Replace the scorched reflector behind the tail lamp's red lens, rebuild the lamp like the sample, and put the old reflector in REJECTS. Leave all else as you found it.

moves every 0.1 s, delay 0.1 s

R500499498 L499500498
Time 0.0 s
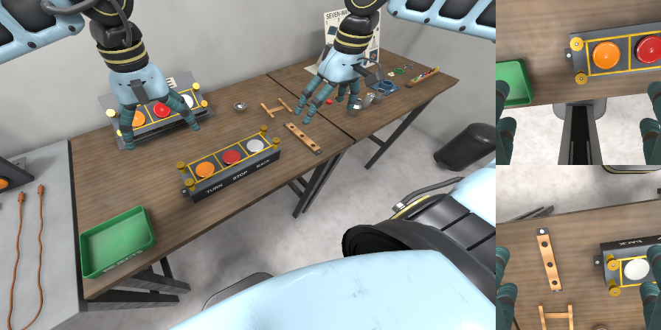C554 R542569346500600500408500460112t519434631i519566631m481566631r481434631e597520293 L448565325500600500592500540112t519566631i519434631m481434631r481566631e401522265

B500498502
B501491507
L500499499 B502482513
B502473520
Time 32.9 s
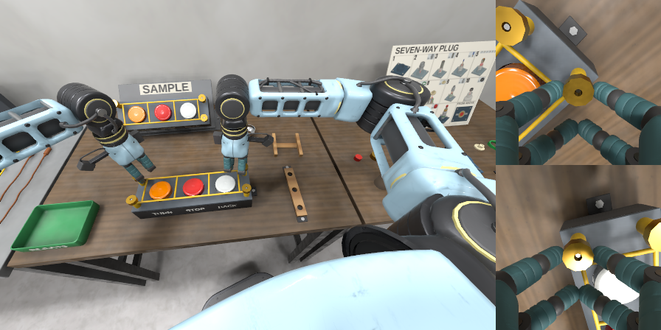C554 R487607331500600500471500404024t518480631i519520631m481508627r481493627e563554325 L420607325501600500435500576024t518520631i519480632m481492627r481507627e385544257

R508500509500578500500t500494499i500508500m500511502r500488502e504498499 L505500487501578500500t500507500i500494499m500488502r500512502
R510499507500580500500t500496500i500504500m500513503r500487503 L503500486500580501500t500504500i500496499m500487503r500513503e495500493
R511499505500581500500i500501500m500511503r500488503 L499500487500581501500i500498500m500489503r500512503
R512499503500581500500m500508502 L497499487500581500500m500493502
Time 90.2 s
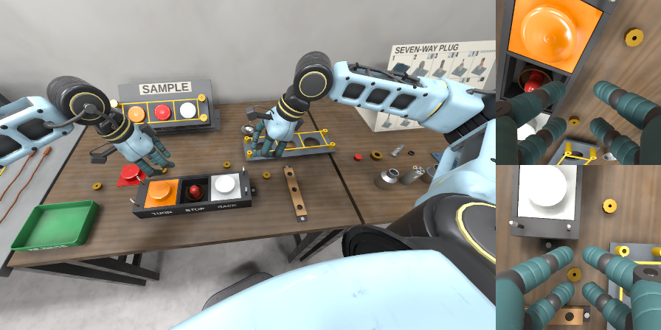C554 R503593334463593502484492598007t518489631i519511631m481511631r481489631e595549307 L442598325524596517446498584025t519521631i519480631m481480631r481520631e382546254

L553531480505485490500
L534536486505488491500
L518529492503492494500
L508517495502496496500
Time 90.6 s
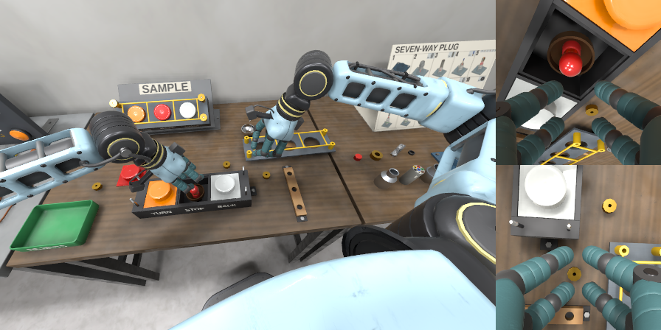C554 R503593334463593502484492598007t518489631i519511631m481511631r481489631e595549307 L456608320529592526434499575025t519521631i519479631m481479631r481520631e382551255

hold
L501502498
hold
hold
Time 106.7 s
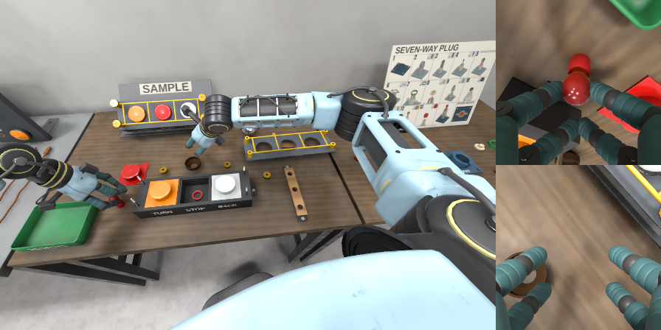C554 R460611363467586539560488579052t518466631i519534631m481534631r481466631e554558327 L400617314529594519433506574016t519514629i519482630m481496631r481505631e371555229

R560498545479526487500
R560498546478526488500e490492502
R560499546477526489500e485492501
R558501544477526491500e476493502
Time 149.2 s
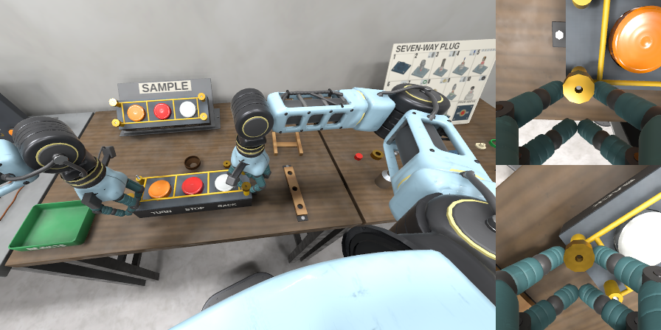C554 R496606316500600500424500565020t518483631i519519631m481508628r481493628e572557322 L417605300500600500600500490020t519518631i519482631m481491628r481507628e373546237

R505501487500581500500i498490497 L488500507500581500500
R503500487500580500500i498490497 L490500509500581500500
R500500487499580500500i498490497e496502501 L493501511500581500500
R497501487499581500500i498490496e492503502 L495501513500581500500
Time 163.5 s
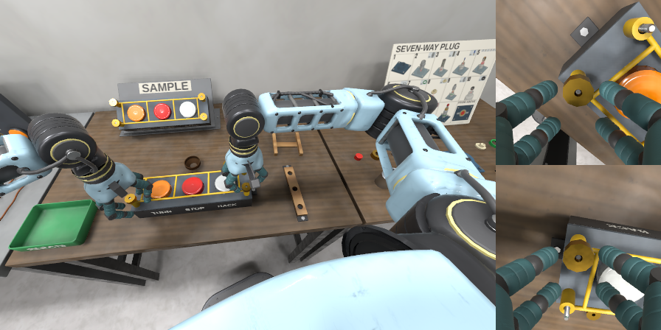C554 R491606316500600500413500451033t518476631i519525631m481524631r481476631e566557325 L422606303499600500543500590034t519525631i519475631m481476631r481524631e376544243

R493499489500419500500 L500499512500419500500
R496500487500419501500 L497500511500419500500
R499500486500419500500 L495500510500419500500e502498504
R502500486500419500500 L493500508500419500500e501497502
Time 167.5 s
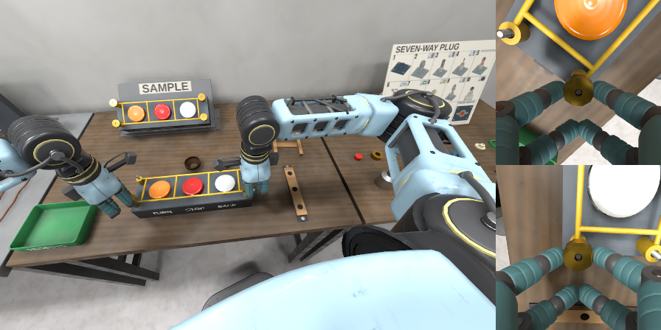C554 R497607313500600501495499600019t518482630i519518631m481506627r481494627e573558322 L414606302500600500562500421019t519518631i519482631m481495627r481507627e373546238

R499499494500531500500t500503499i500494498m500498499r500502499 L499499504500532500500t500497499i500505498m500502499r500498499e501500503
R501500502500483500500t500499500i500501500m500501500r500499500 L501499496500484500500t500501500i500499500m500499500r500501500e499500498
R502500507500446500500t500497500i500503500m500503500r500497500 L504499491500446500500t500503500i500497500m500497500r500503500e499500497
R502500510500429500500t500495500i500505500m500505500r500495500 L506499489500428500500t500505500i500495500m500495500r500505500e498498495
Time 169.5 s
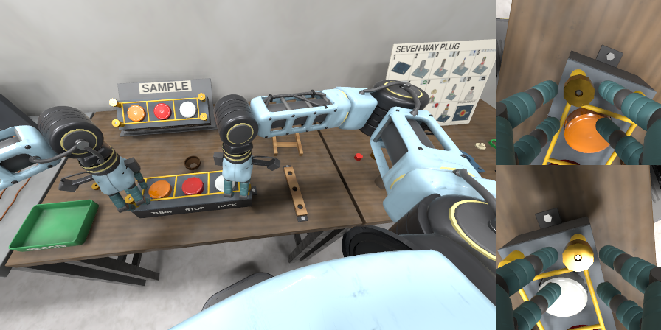C554 R488606312500600500507500400034t518475631i519525632m481525631r481476631e563556325 L421606308500600500437501578033t519525631i519475631m481475631r481524631e377544246

R507499488500419500500t500503499i500493498m500494499r500505499 L489499504500419501500t500496499i500507498m500507498r500495499
R509499490500419500500t500504500i500495499m500496500r500504500 L488500502500418501500t500495500i500505500m500505500r500496500
R511499492500419500500t500510500i500496500m500491500r500509500e509496498 L488500499500418500500i500505500m500505500r500491500e497497495
R512500494500423500500t500503501i500497501m500497501r500503501 L489500497500423500500t500496501i500503501m500504501r500497501
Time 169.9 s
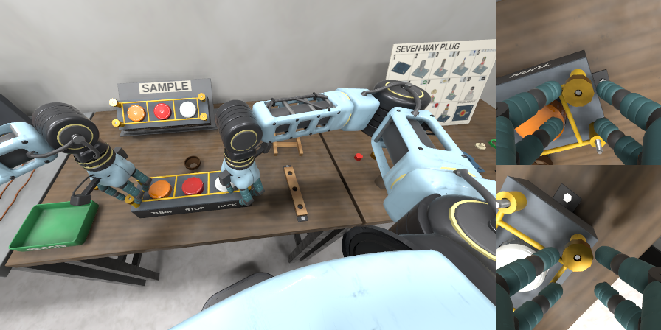C554 R490606309500600500582500443026t518478630i519520630m481521630r481479630e565556325 L418606309500600500400500499025t519521631i519480631m481480631r481521630e376544245

R509500496500443500500t500498501i500497501m500496501r500504501 L492499496500444500500t500495500i500499500m500504500r500496500
Ri500496500m500497500r500503500 L496499497500468500500t500499500i500501500m500502500r500499500
R503500499500486500500t500504499i500496499m500496499r500504499 L499499498t500496498i500509497m500507498r500493498
Rt500510497i500489496m500490496r500510496 Lt500491496i500517494m500513495r500486495
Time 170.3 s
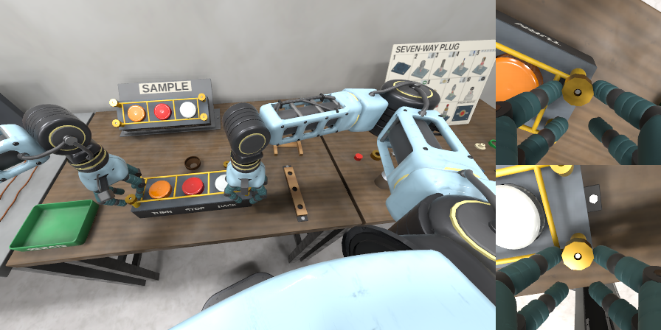C554 R493607308500600500600500498024t518478632i519519631m481516631r481484631e567555324 L415606309500600500417500444023t519519631i519480631m481483631r481517631e376544244

Rt500515495i500482493m500484493r500516493 Lt500487495i500521492m500517492r500482492
Ri500481492m500485493r500515493 Lr500487494
R500499500500504500500t500514495i500480492m500489495r500511495 L501499499500504500500t500487495i500521492m500509496r500491496
R497499500500525500500 L504499501500525500500r500492497
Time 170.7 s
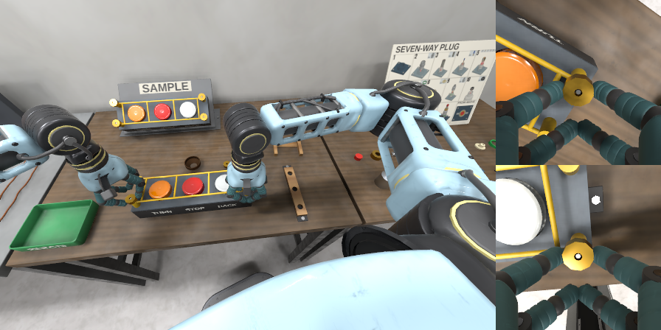C554 R493607308500600500600500501020t518482631i519518631m481506627r481494627e567555324 L415607309500600500418500442020t519518631i519482631m481494627r481506627e376544244

R493499501500549500500t501512496i500483493m500494498r500505498 L508499502500548500500
R490499503500568500500t501513496i500481493m500493497r500507497 L511499502500567500500
R490499506500576500500t501512496i500483493m500494497r500505497e490501503 L513499500500576500500
R492499508500579500500t500513495i500481492m500493496r500507496e492500502 L513499497501579500500e503500505
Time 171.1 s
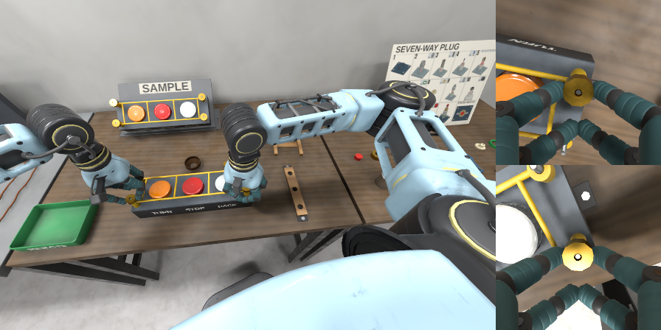C554 R491607308500600500587500451019t518482631i519518631m481506627r481494627e565556325 L418607310500600500401500490019t519518630i519482631m481494627r481506627e377545245

R494500510500580500500i500480491m500492496r500508496e494500502 L513499495501581500500e501500504
R496499511501581500500e497501501 L512499492501581500500e501499502
R498499511501581500500e498502500 L510499490500581501500
R502499511501581500500e502503499 L507499488500581501500
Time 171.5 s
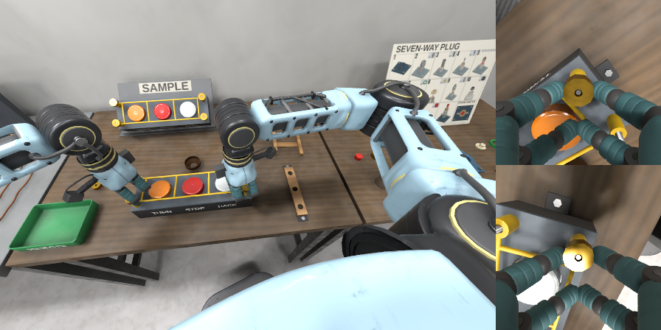C554 R488606312500600500518500402019t518483631i519518631m481506627r481494627e563556325 L421606308500600500429500570019t519518630i519482631m481494627r481506627e377544246

R504500511500581500500e505500499 L505499487500581500500
R507499510500581500500e509500498 L502499486500581500500
R509499508500581500500 L499499486500581500500
R511499506500581500500 L496499487500581500500
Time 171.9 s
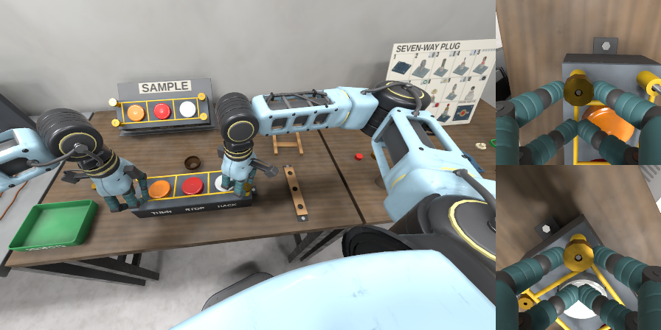C554 R489606316500600500434500425019t518483631i519518631m481506627r481494627e566556325 L423606304500600500511500599019t519518630i519482631m481494627r481506627e376544243

R513499504500581500500 L494499488500581500500
R513499501500581500500 L492499490500581500500
R513499498500581500500 L490499492501581500500e496500490
R513499495500581500500e511500496 L488499494501581500500e495500490
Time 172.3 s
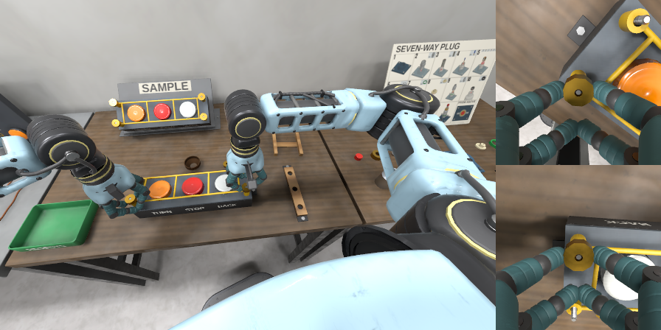C554 R493606317500600500400500504019t518483631i519518631m481506627r481494627e570557323 L420606301500600500584500554019t519518630i519482631m481494627r481506627e374546240

R512499493500581500500e510499496 L488499497500581500500e497499492
R510499491500581500500e508500497 L488499500500581500500e498500496
R508499489500581500500e506502497 L488499503500581500500e500501497
R505500487500581500500e503503498 L490499506500581500500e501501499
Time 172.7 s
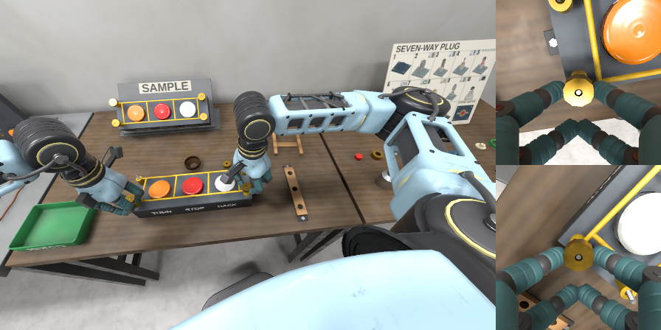C554 R496606316500600500432500573019t518483630i519518631m481506627r481494627e572557322 L417606300500600500598500479019t519518630i519482631m481494627r481506627e373545238

R503500486500581500500e500502500 L491499508500581500500e501501503
R500499486499581500500 L494499510500581500500e501501504
R497499487499581501500 L496499511500581500500e502501506
R495499488500581501500 L499499511501581500500e504500509
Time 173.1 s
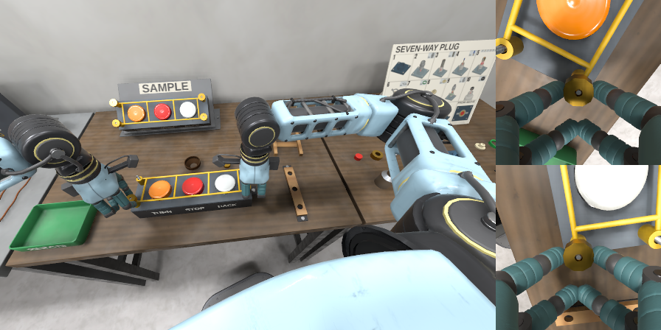C554 R497607311500600500526500597019t518483631i519518631m481506627r481494627e572558322 L414607303500600500535500406019t519518630i519482631m481494627r481506627e373546239

R494499490500573500500t500509497i500485494m500494497r500506497 L501499510501573500500t499490497i500516494m500506497r500494497
R497499495500531500500t500503499i500495498m500498499r500502499 L501499504500532500500t500497499i500505498m500502499r500498499
R502499501500483500500t500499500i500501500m500501500r500499500 L500499496500484500500t500501500i500499500m500499500r500501500
R506499506500446500500t500497500i500503500m500503500r500497500 L500499490500447500500t500503500i500497500m500497500r500503500
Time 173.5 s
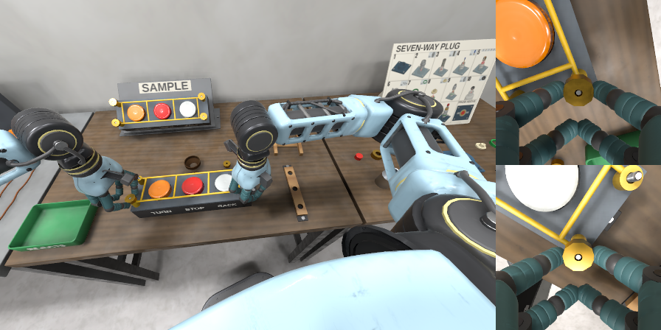C554 R496606309500600500577500564021t518482631i519519631m481506627r481493627e571559323 L414606306500600500473500404021t519518631i519482631m481493628r481506627e374545240

R507499509500429500500t500499500i500501500m500501500r500499500e509495497 L502499487500428500500t500501500i500499500m500499500r500501500
R505500511500422500500t500498500i500501500m500502500r500498500e507493498 L504500487500422500500t500502500i500498500m500498500r500502500
R502500512500420500500t501504500i500495500m500507504r500494504 L506500488500420500500t499496501i500501500m500494504r500507504
R499500512500419500500 L508500490500419500500
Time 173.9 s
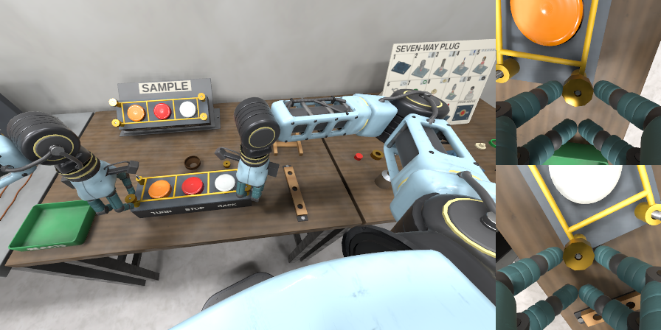C554 R497606312500600500513500599025t518480631i519521631m481509628r481491627e573558322 L414606303500600500546500411026t519521631i519479631m481491628r481508628e373546238

R497499511500423500500t500502500i500499500m500505503 L510499492500423500500t500495500i500501500r500505503e500497500
R497499508500443500500t500503499i500492497m500496499r500503499 L508499494500443500500t500497498i500505498m500502499r500498499
Rt500508497i500485494m500488495r500512495 Lt500493497i500513496m500510496r500490496
Rt500512495i500480492m500482492r500517492 Lt500488495i500519493m500517492r500483492
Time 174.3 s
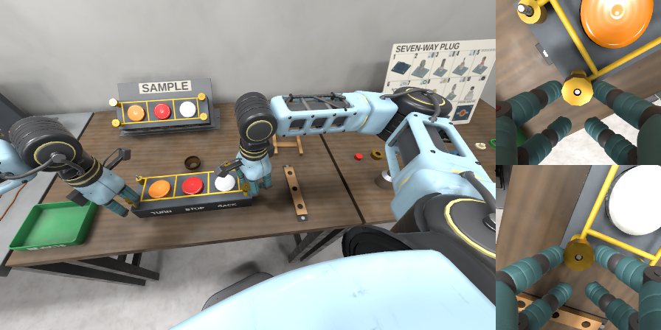C554 R497606316500600500441501581022t519481631i519519631m481512630r481488630e572557322 L416606300500600500595500468022t519518631i519480631m481487630r481512630e373545238

Rm500487493 Lt500487495i500519493m500515493r500485493
Rt500509497i500485495m500494498r500506498 Lt500486495i500520493m500512495r500488495
Rt500505499i500490497m500499500r500501500 L500499499500499500500m500511495r500489495
hold
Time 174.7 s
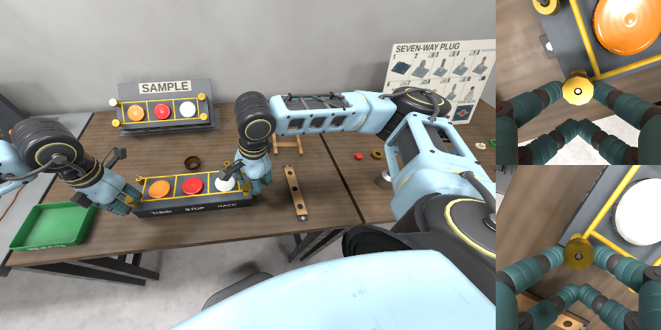C554 R496606316500600500435500576021t519482631i519519631m481507628r481493628e572557322 L417606300500600500597500475020t518517631i519481631m481494628r481505628e373545238

Lt501487495i500520492
R500500498500504501500 L500499500500504500500
R502500495500524500500 L497499501500525500500
R504500492500548500500 L493500503500549500500
R504499489500567500500t500507497i501488496m500496498r500504498 L491500506500567499500
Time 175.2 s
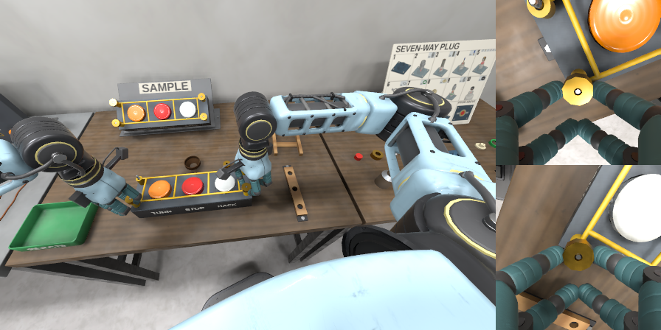C554 R497607315500600500446500584021t519482631i519519631m481507629r481493628e572557322 L416606301500600500592500462019t519517631i519482631m481494628r481505628e373545238

R503499487500576500500t500509497i501486495m500495497r500506497e501502499 L491499508500576500500
R500500486500580500500t500510497i501485495m500493497r500507497e497501501 L493499510501580500500
R497500487500581500500t500511496i501483493m500491496r500509496 L496499511501581500500
R495499488500582500500t500512496i501481492m500490495r500510495 L499500512501581500500e505500511
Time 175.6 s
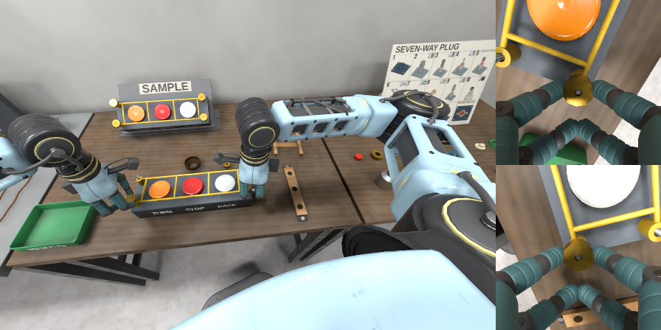C554 R497607311500600500535500594020t518483631i519518631m481506628r481494628e572559322 L413607304500600500524500403020t520517631i519482631m481494628r481505628e373546239

R493499489500578500500i501480492m500489495r500510495 L501500511500578500500e505498511
R494499493500557500500i501480492r500511495 L499499508500557500500e504500509
R495499497500533500500i501481492 L499500505500533500500e502501505
L499500502t499489496i501517493m500509495r500491495e501499502
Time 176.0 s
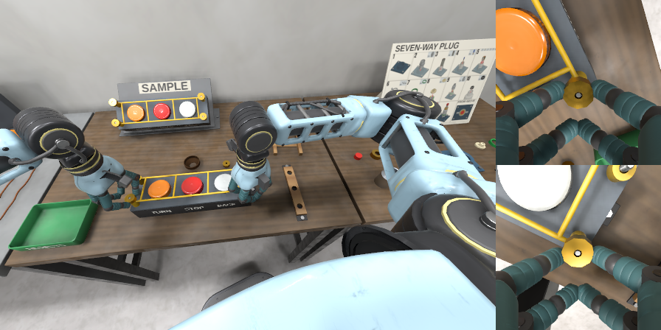C553 R495606308500600500585500553019t517482631i519517631m481506628r481494628e569559323 L414606307500600500460500408019t520517630i519482631m481494628r481505628e374546242

R498500501 L498500501t498488496i501519492m500511494r500489494e500498500
Li501519492e500499500
Li501519493
Li501519493
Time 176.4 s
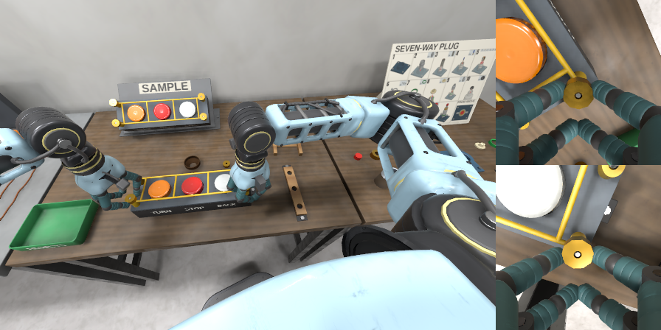C553 R495607309500600500589500546019t518482631i519517631m481506628r481494628e569560323 L414606307500600500453500412019t519517631i519482631m481494628r481505628e374546242

Rt501510497i500486495m500492496r500508496 Lt499491497i501514495m500508496r500492496
Rt500503499i500495499m500497499r500503499 Lt500497499i500505498m500503499r500497499
R499498500t500499500i500501500m500501500r500499500 L498498500t500501500i500499500m500499500r500501500
R500493500t500497500i500503500m500503500r500497500 L498493500t500503500i500497500m500497500r500503500
R499486501500497500500t500499500i500500499m500500499r500500499 L498486500500496500500t500500499i500500499m500499500r500501500
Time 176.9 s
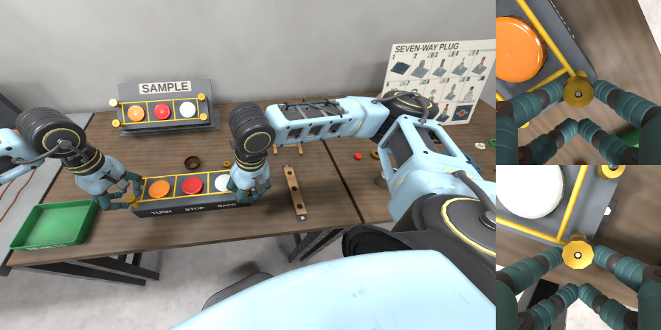C554 R495606309500600500589500546023t518480631i519520631m481507629r481492629e569559323 L414606307500600500453500412024t519520631i519480631m481492629r481507628e374546242

R496477509500480500500t500498500i500501500m500502500r500498500 L495478502500477500500t500501500i500499500m500498500r500502500
R492471519501461500500t500494500i500507500m500513501r500487501 L490473504500455500500t500507500i500494500m500488501r500513501
R486476533500445500500t500495500i500506500m500515502r500485502 L481477509500437500500t499506501i500495501m500485502r500515502
R481485545500436500500m500514502r500486502 L472484514500427500500i500496500m500487502r500514502
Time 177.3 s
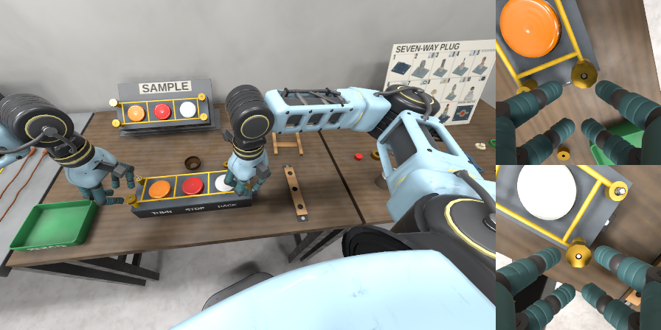C554 R493599314500600500569500573033t518475631i519524631m481516629r481483629e567556324 L411599309500600500490500401032t519525631i519476631m481484630r481516629e374544241

R477494553500432500500t501499500 L465492519500423500500m500492501e502495503
R476499556501430501500m500505501r500495501e478495506 L462497520500421500500m500495501r500505501
R476503557501429501500 L462499520500421501500
R477508556501429501500 L462500519500420501500
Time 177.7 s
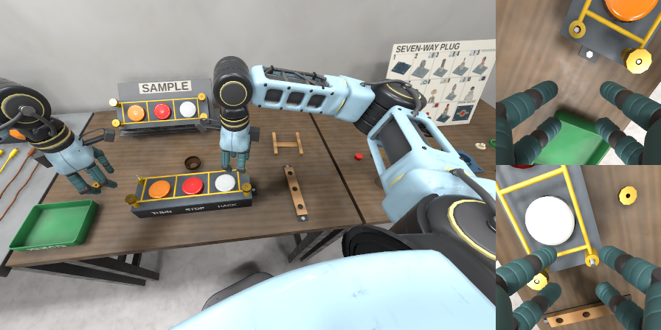C554 R485597331500600499500501600035t519475631i519526631m481525631r481475631e561555326 L400597315501600500569499428035t518526631i519475631m481476631r481525631e375542242

R479519553501429501500 L462503519500420501500
R481530548501430501500 L462507519500420501500
R484542538501430501500 L464513519500421501500
R489549528502432501500e483513500 L467519517500421501500
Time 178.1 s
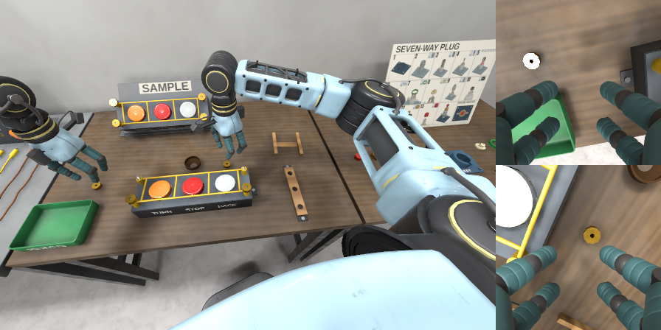C554 R479605347500600498430501571035t519474631i519526631m481525631r481475631e552557327 L387599322501600499600499508035t518526631i519475631m481475631r481525631e377543246

R494548517502440501500 L472527514501421501500
R498541509502452501500 L477532511501421501500e507510514
R500527503501469500500 L484538507500421501500
R500514500501483500500 L490540505500422501500
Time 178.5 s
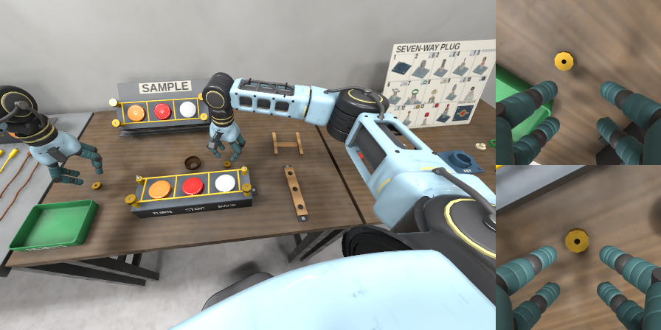C554 R477618351500600499403500525035t519474631i519526631m481525631r481475631e550560327 L380607326501600500567500575035t518526631i519475631m481475631r481525631e379546249

L495537502500432501500
L498530501500445501500
R501500499 L500519499501465501500
L501509499
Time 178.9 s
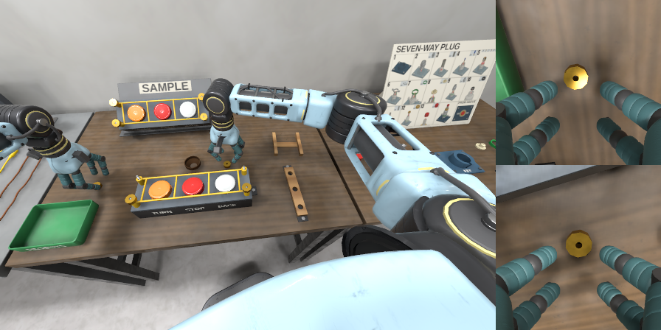C554 R477620352500600500401500515035t519474631i519526631m481525631r481475631e550561327 L378618327500600499500501600035t518526631i519475631m481475631r481525631e380550251

hold
L501500499500497500500
hold
hold
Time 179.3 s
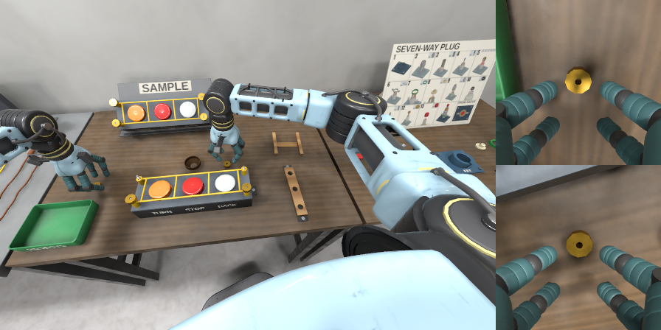C554 R477620352500600500401500515035t519474631i519526631m481525631r481475631e550562327 L378620327500600500489500599035t518526631i519475631m481475631r481525631e380551251

R500506499 L501506499
R500512499 L502513499
R500516499 L502516499
R500515499 L502515499
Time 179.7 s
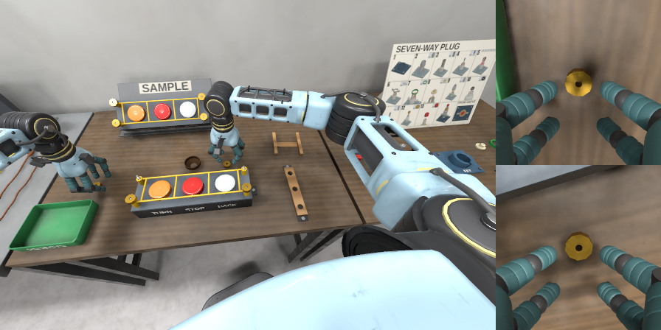C554 R477623352500600500401500516035t519474631i519526631m481525631r481475631e549563327 L378623327500600500489500599035t518526631i519475631m481475631r481525631e381552252

R501510499 L501510499
Rt500506500i500495500m500494500r500506500 Lt500493500i500505500m500506500r500494500
R501502499t500502500i500498500m500498500r500502500 L500502499t500497500i500502500m500502500r500498500
R501501499t500504499i500493499m500493499r500507499 Lt500495498i500507498m500508498r500493498
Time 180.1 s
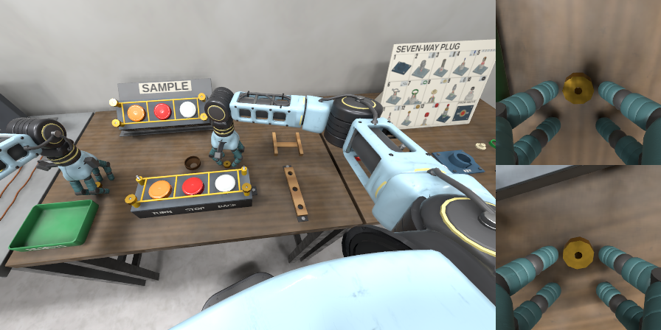C554 R477626352500600500401500516030t519477631i519524631m481523631r481477631e549564326 L378626327500600500489500599030t518523631i519477631m481477631r481523631e381553252

Rt500505500i500496500m500495500r500505500 Lt500494500i500504500m500505500r500495500
Rt500504500i500496500 L501500499t500495500
Rt500504501i500496501m500496501r500504501 Lt500499501i500500501m500503501r500497501
Rt500501500i500499500m500499500r500501500 Lt500503500i500498501m500503501r500496501
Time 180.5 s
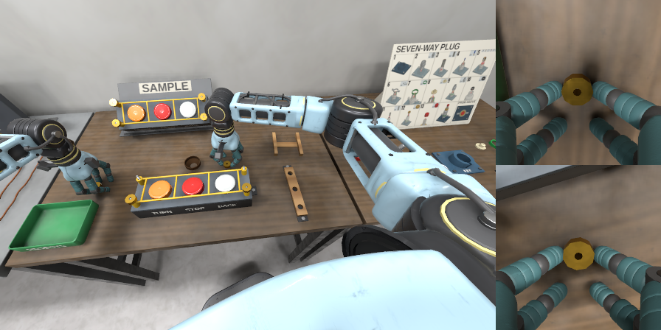C554 R477626352500600500401500516023t519481631i519520631m481517631r481483631e549564326 L378626327500600500489500599023t518518631i519479631m481483631r481518631e381553252

Rt500504499i500494498m500495498r500505498 Lt500496499i500505499m500504499r500497499
Rt500506497i500490496m500492496r500508496 Lt500492498i500511497m500509497r500492497
Rm500493497r500507497 L501499499t500491497m500508496
R501496499t500507498i500489497m500493498r500506498 L501496499i500511496m500507497r500494497
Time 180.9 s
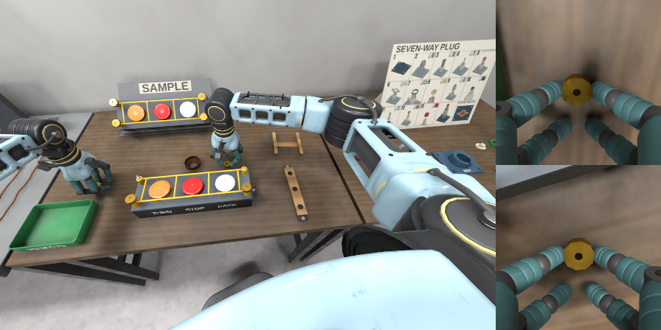C554 R477626352500600500401500516021t519482630i519519631m481511628r481489628e549564326 L378626327500600500489500599020t518517631i519480631m481490629r481511629e381553252

R501490499500496500500m500496499 L501489499500497500500t500493498
R501480499500480500500 L501474499500480500500i500511497
R500470499500460500500 L501458499500461500500r500499500
R501461499500443500500e500482503 L505445499500444500500
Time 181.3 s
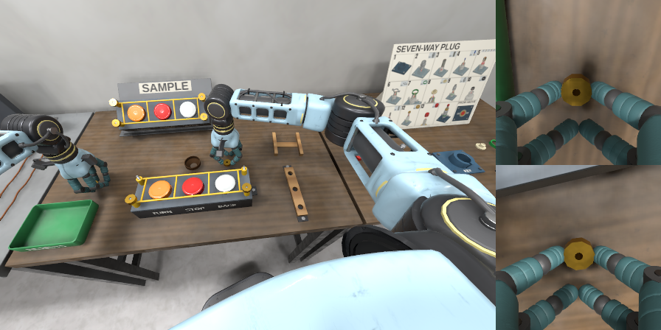C554 R477621351500600500400500498020t519482631i519519631m481507628r481492628e550562327 L378620327500600500472500596020t518516631i519480631m481493628r481508628e380551251

R501456498500433500500e501478503 L511439498500434500500
R502455496500429500500e501476503 L524442498500429500500
R504456493500427500500 L537450497499427500500e504475502
R508459486500426500500 L551465497499426500500
